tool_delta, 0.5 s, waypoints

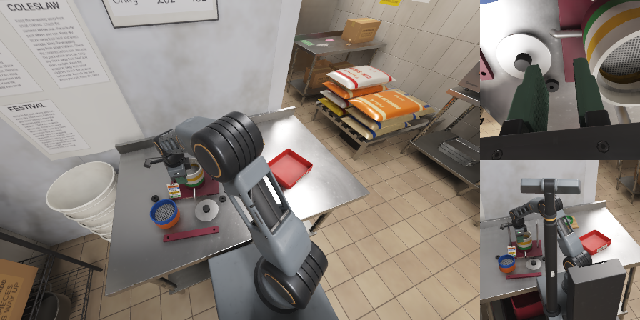R -233 579 421, 0 100 0, -25 0 97, 26. Base. Head -18 48. Camera 747, 0 75 66, 100 0 0

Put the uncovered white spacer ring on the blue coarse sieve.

R475534490500500511500 B500500500
